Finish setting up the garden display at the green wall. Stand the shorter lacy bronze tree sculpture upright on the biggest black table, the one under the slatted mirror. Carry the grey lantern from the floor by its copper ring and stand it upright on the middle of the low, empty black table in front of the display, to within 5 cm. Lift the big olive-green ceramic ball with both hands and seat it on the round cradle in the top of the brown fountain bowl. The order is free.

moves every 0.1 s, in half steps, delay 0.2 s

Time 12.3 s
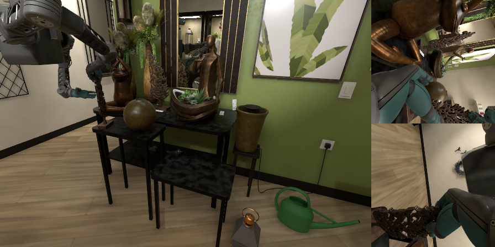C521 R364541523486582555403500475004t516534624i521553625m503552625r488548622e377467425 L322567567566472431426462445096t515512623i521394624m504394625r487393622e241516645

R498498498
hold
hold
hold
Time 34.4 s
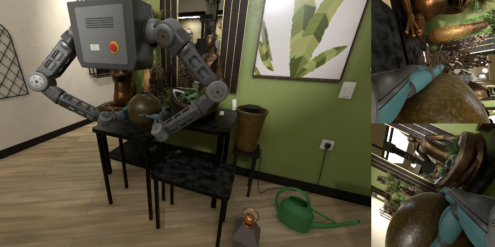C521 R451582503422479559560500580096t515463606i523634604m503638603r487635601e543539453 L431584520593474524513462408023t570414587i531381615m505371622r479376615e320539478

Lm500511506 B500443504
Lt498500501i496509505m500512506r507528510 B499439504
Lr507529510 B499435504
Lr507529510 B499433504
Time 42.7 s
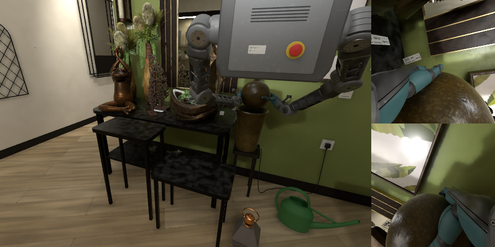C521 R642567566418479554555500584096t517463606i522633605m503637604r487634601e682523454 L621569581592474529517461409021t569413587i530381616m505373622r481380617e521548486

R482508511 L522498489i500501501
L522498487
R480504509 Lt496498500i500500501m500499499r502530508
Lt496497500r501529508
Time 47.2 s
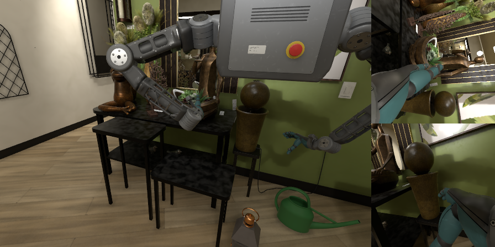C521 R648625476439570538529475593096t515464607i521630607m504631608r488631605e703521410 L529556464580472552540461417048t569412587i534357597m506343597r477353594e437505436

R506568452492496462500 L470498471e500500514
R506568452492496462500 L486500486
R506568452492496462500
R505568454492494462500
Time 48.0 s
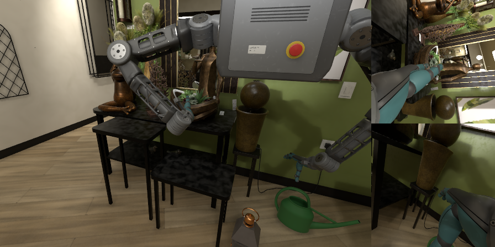C521 R652657454487596523507478597096t515464607i521630607m504631608r488631605e693535407 L520555455579471555543461418048t569412587i534357597m506343597r477353594e437504439

R503532478497498481500
R502514488
hold
hold
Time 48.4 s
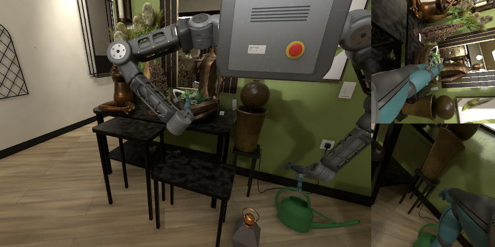C521 R653665449500598521502479598096t515464607i521630607m504631608r488631605e688540407 L520555455579471555543461418048t569412587i534356597m506343597r477353594e437504439

hold
R500500500t502501501 L500500500
Rt525516509i501503498m500503501
Rt555548508i503505497m500507501r499503499
Rt565582492i505512492m500518497r497506498
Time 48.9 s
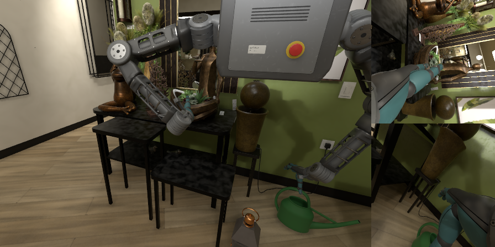C521 R653665449500598520502480598096t520466609i521630606m504631608r488631605e688540407 L520555455579471555543461418048t569412587i534356597m506343597r477353594e437504439

Rt540603469i504509493m500520493r496511495
Rt493598459m500513495r496510494
Rt474565469i501503497
Rt477530486i501501499
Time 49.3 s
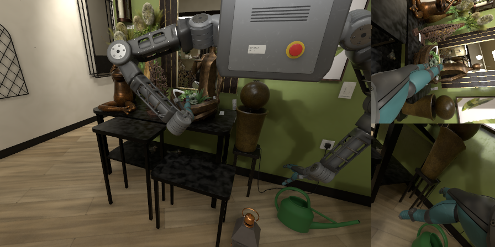C521 R653665449500598520502480598076t587556596i526641599m504652603r484640601e688540407 L520555455579471555543461418048t569412587i534356596m506343597r477353594e437504439

Rt489507499i499488509m500495504r500499502
Rt499499503i498462516m500471516r501484512
Rt501497503i497448508m501447514r503459516
Rt502496504i498454498m501443503r503448509
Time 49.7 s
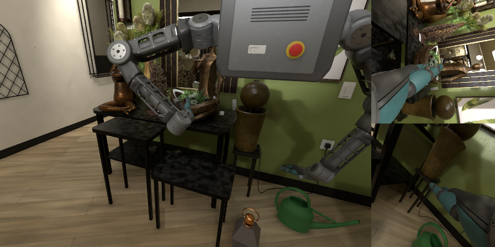C521 R653665449500598520502480598026t561601574i526636603m504650606r483643599e688540407 L520555455579471555543461418048t569412587i534356596m506343597r477353594e437504439

Ri499474494m500462495r503452496
Rt502498502i499490497m500484495
Rt502498501i500496498m500493497
Rr500497498
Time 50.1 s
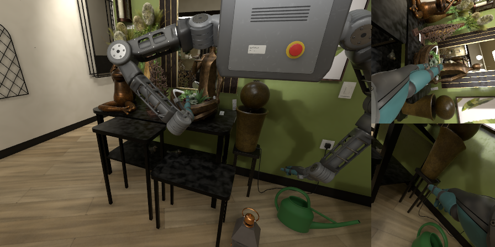C521 R653665449500598520502480598000t563598579i523582607m505588613r487582607e688540407 L520555455579471555543461418048t569412587i534356596m506343597r477353594e437504439

Rt501498501i500499499 B500502498
Rt500499500 B501509492
B502520481
B502533470
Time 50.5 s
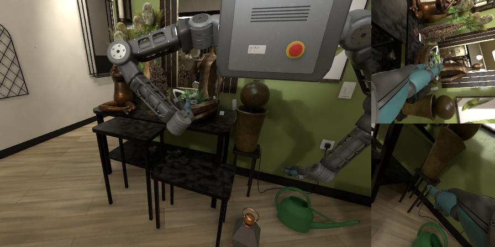C521 R653665449501598520503480598000t565596580i523580605m505584611r487579606e686540407 L520555455579471554542461418048t569412587i534356596m506343597r477353594e436504441

R491502503500500500500 L493498503500500500500 B502544460
R492502501 B501553452
B499560445
B497565441
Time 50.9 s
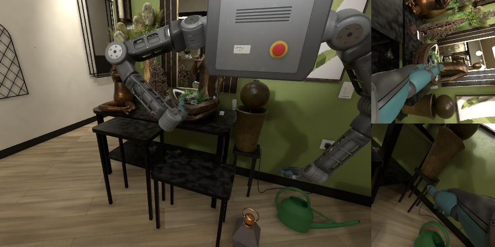C521 R642665446502598520512480597000t564596579i523581605m505584611r487579606e669540400 L510555466584471547534461415048t569412587i534356596m506343597r477353594e423504462

B494566440
B491565441
B490560444
B488554450
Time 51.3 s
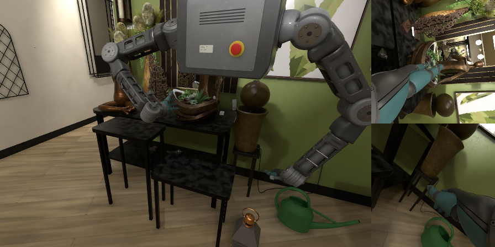C521 R619665442506598520529480594000t564596579i523581605m505584611r487579606e637540390 L493555483590471532519461410048t569412587i534356596m506343597r477353594e407504494

B487545457
B489535466
B493523476
B496512488
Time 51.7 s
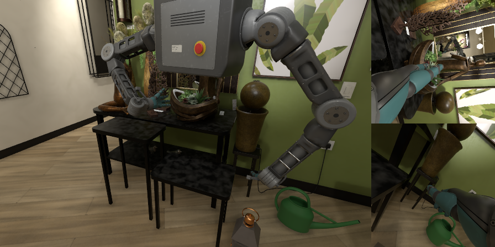C521 R598665437509598518542480589000t564596579i523581605m505584611r487579606e612540384 L479555496594471518506461408048t569412587i534356596m506343597r477353594e397504517

hold
hold
hold
hold
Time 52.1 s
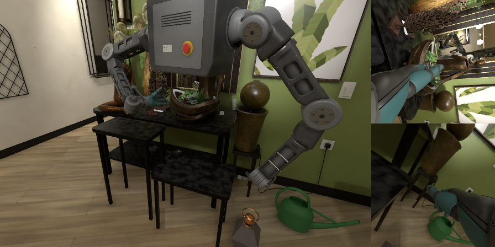C521 R594665436509598518545480587000t564596579i523581605m505584611r487579606e608540383 L477555499595471515503461408048t569412587i534356596m506343597r477353594e396504521

hold
hold
hold
hold
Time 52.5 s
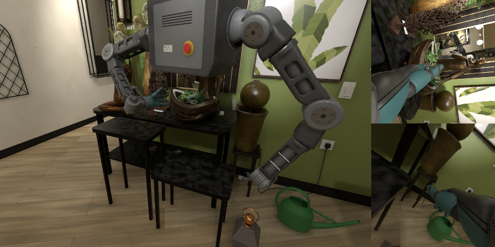C521 R595665436509598518544480587000t564596579i523581605m505584611r487579606e608540383 L477555499595471515503461408048t569412587i534356596m506343597r477353594e396504521

hold
R500504500 L500504500
R500516500e500516500 L500516500e500516500
R500532500e502532498 L500532500e500532502
R500544500e500546500 L500544500e500546500
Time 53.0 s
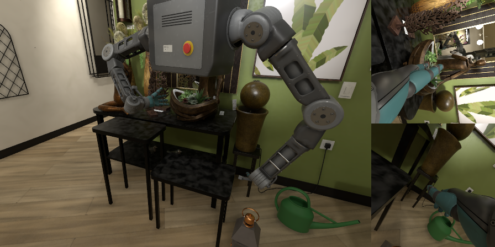C521 R595665436509598518544480587000t564596579i523581605m505584611r487579606e608541383 L477556499595471515503461408048t569412587i534356596m506343597r477353594e396505520

R500554500e493550505 L500552500e501550496
R500552500e493550505 L500552500e499548494
R498544500e498544502 L500546500e500544498
R500538500e502540498 L500540500e500540500
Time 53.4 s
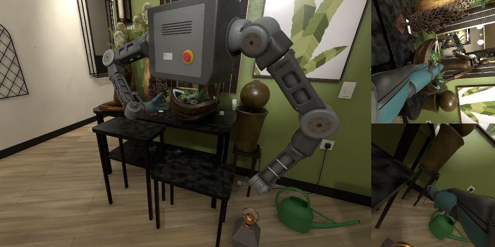C521 R595676436509598518545480587000t564596579i523580605m505584611r487579606e607552384 L477566499594471515503461408048t569412587i534356596m506343597r477353594e396516520

R502542500e500542500 L500542500e500542500
R502542500e500542500 L500540500e500542500
R498540500e500540500 L500540500e500540502
R498534500e503536496 L500536500e500538502
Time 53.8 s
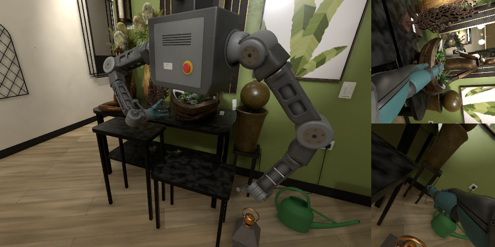C521 R595685436509598518545480587000t564596579i523580605m505584611r487579606e607561384 L477575499594471515503461408048t569412587i534356596m506343597r477353594e396524520

R500526502e509530493 L500526500e501532506
hold
hold
hold
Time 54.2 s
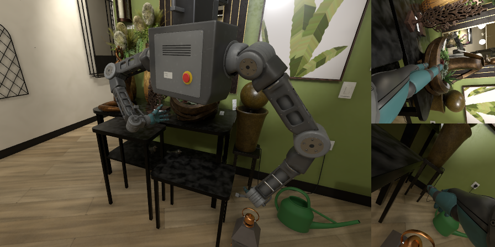C521 R595691436509598518544480587000t564596579i523580605m505584611r487579606e608567383 L477582499595471515503461408048t569412587i534356596m506343597r477353594e396531521

hold
hold
R499518496
R497538493
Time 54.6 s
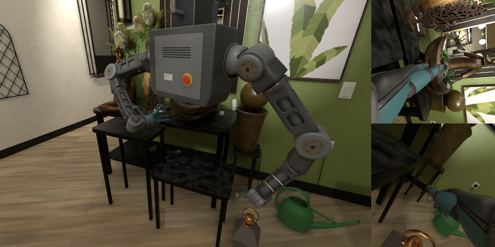C521 R595691436509598518544480587000t564596579i523581605m505584611r487579606e608566383 L477581499595471515503461408048t569412587i534356595m506343597r477353594e396530521

R491554492
R489562490500502500500
R490562486
R489552482
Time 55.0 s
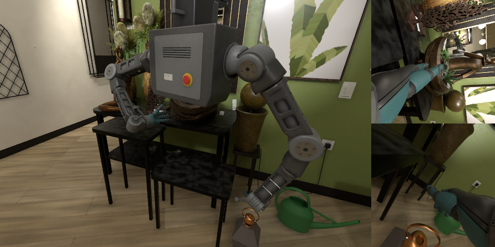C521 R593701434509598518545479587000t564596579i523581605m505584611r487579606e600574387 L477581499595471515503461408048t569412587i534355595m506343597r477353594e396531521

R488534476
R486518471
R485506469
R485502469
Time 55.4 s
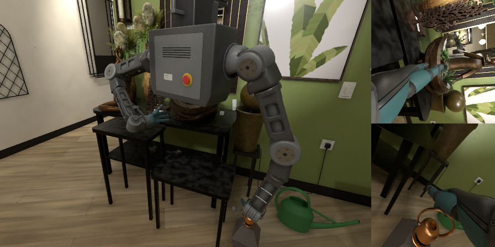C521 R591709430509598518545480587000t564596579i523581605m505584611r487579606e590580390 L477581499595471515503461408048t569412587i534355595m506343597r477353594e396531521

R484502471
R487502478e494502499
R492500487
hold
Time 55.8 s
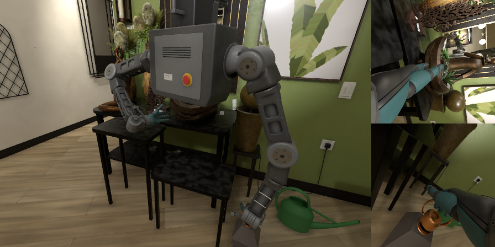C521 R588710424510598518545480587000t564596579i523581605m505584611r487579606e588580388 L477581499595471515503461408048t569412587i534355595m506343597r477353594e396531521

R500500500
hold
hold
hold
Ri499476479m500473477r501475478
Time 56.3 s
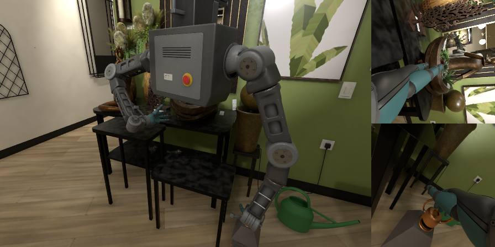C521 R587710423510598518545480587000t564596579i523581605m505584611r487579606e588580389 L477581499595471515503461408048t569412587i534355595m506343597r477353594e396531521

hold
Ri500480478m500477475r501478476
Ri501496496m500496496r500499499
Rt498501500i500499498m500499498r500499498
Rt497502500i500499497m500499497r500499498
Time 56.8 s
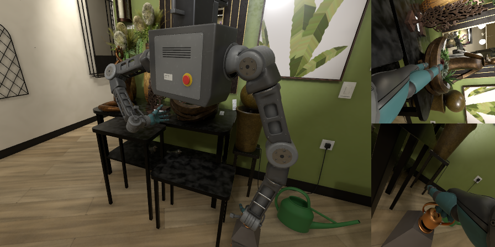C521 R587710423509598518545480587000t564596579i522556583m505556586r488553582e588580389 L477581499595471515503461408048t569412587i534355595m506343597r477353594e396531521

Rt495502499i500498496m500498496r500498496
Rt495502499i500498496m500498496r500498496
R500498500t495502499i500498497m500499497r500499497
R502498502t495502499m500499497r500499497
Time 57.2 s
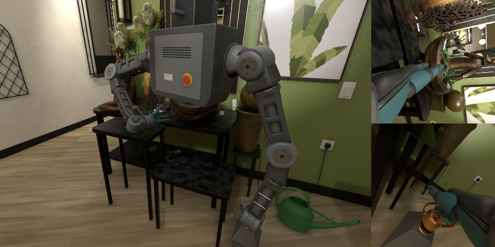C521 R587710423509598518545480587000t561598579i522555582m505555584r488552581e588580389 L477581499595471515503461408049t569412587i534355595m506343597r477353594e396531521

R505500509i500499497m500499497r500499497
R507500517i500499496m500499496r500499497
R510500524i500499496m500499496r500499497
R512500524t498501500r500499497
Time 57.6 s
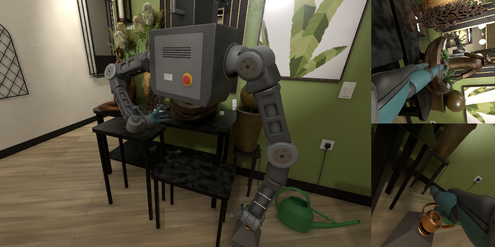C521 R588710425509598518546480587000t555600578i522553578m505554580r488551578e588580390 L477581499595471515503461408049t569412587i534355595m506343597r477353594e396531521

R511496518t497501500m500499497
R505490509i500499498
R502484500t499500500
R505476497i500500499
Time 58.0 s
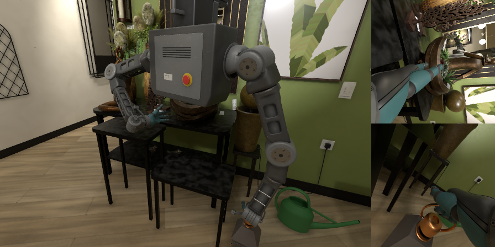C521 R590710429509598518545480587000t553600578i522552576m505553576r488550575e589580391 L477581499595471515503461408049t569412587i534355595m506343597r477353594e396531521

R513466496t501500500i500500499m500500499
R519456495i500500498m500500498r500500498
R521438493i500499498
R519428493m500500498e562450465
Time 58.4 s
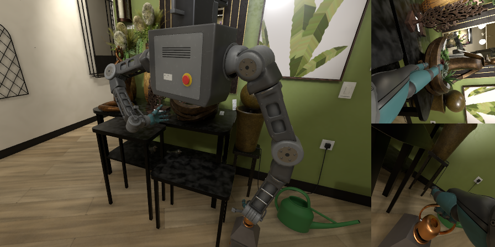C521 R591705429509598518545480587000t553600578i522552576m505552575r488550576e596575386 L477581499595471515503461408049t569412587i534355595m506343597r477353594e396530521

R521422493502498498500r500499499e560446467
R521416495504496499500r500500499e555442460
R521408497504496499500m500500499
R521400497506496499500r500500499
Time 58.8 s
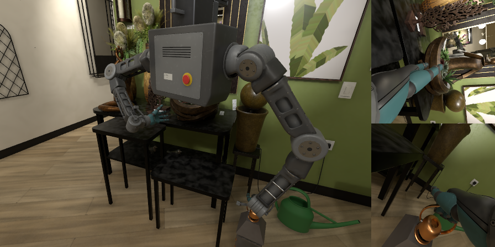C521 R596691427510598519545479587000t553600578i522551575m505552573r488549575e609563378 L477581499595471515503461408049t569412587i534355595m506343597r477353594e396530521

R520396499506494499500
R520394503507492497500m500500499
R517394507509492497500t501499500
R513392508509490497500t502499500e522424463
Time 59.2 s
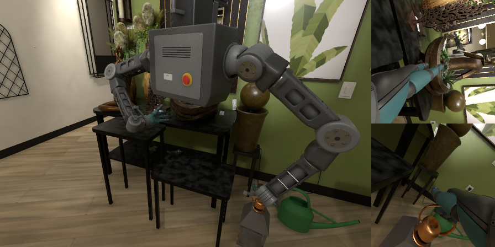C521 R600671427510597522541476588000t553600578i522550575m505552572r488549575e618547368 L477581499595471515503461408049t569412587i534355595m506343597r477353594e396530521

R509392509509490497500e516424466
R508394511511490498500t503499501e504424460
R507400509509490497500t503499501e493422452
R507408507509492497500t503499501
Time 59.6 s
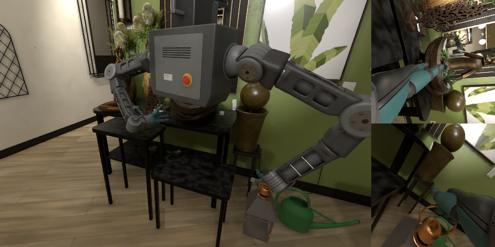C521 R603649429511595528534470589000t555600578i522550575m505552571r488549575e621530359 L477581499595471515503461408049t569412587i534355595m506343597r477353594e396530521

R507420505507494497500t502499500
R507432507506494499500t502499500
R505442507504494499500t502499500
R503452505504496499500
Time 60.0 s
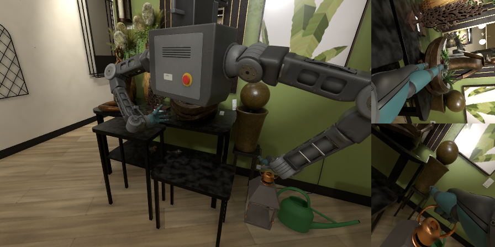C521 R604631431511594534529465589000t558598579i522550575m505552571r488549575e619517352 L477581499595471515503461408049t569412587i534355595m506343597r477353594e396530521

R504462503504496499500t502499500
R504472503
R504480501
hold
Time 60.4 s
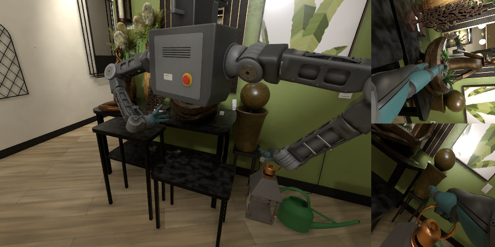C521 R605623432510592537525462589000t560597579i522550575m505552571r488549575e617511349 L477581499595471515503461408049t569412587i534355595m506343597r477353594e396530521

hold
Rt501500501
hold
hold
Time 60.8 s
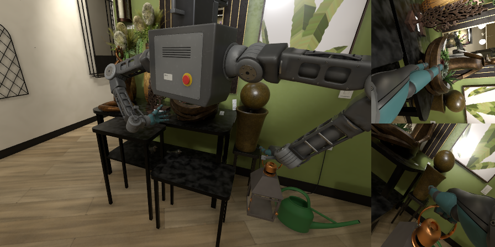C521 R605622432510592537525462589000t561597579i522550575m505552571r488549575e617511349 L477581499595471515503461408049t569412587i534355595m506343597r477353594e396530521

hold
R502496498
hold
hold
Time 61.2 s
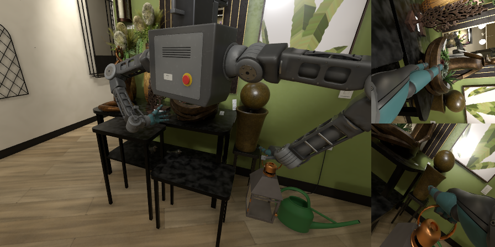C521 R605622432510592537525462589000t562597580i522550575m505552571r488549575e617511349 L477581499595471515503461408049t569412587i534355595m506343597r477353594e396530521

R502494498
hold
hold
R502488498 L502494500
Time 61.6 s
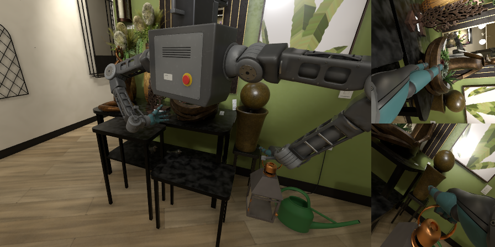C521 R605622432510592537525462589000t562597580i522550575m505552571r488549575e617511349 L477581499595471515503461408049t569412587i534355595m506343597r477353594e396530521

R500478498e496480497 L502484500e500484500
R500466498e498468498 L500472498e500470498
R502456500e500456500 L500462498e500460498
R502448500e498450498 L502454500e500454500
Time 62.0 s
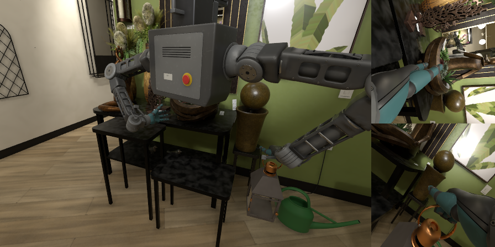C521 R605619432510592537525462589000t562597580i522550575m505552571r488549575e617507348 L477579499595471515503461408049t569412587i534355595m506343597r477353594e396527521

R500440498e495442493 L502444502e499448504
R502440500e493442493 L502446500e499452506
R500454500e497454495 L500460500e500462502
R502460500e498462498 L502468500e500466500
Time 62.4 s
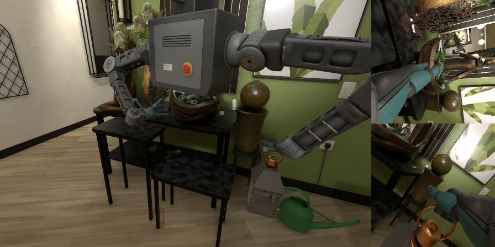C521 R605609432510592537525462589000t562597580i522550575m505552571r488549575e616497348 L477568499595471515503461408049t569412587i534355595m506343597r477353594e396517522

R502456498e498458498 L502464500e500464500
R500458498e498458498 L502464498e500464498
R500458498e498458498 L500462498e500460498
R502450500500500498500e498452498 L500456500e500456500
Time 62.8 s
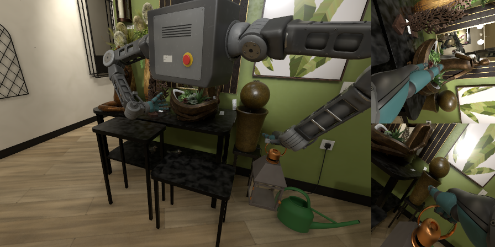C521 R605601432510592537525462589000t562597580i522550575m505552571r488549575e616489348 L477560499595471515503461408049t569412587i534355595m506343597r477353594e396509522

R500450500e498452498 L502456500e500456500
R500454498e498454498 L502458500e500458500
R502454498e498454500 L500460500e500460500
R500454500e498454498 L500462500e500460500
